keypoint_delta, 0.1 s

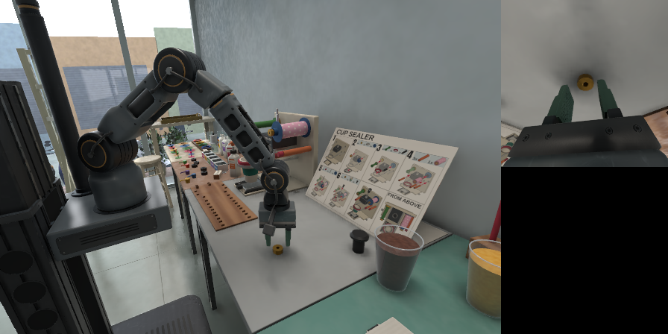R 49 404 560, 0 100 0, -100 0 10, 42. Base. Camera 452, -2 32 95, 100 7 0

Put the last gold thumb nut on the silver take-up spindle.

R499516500 B500500500
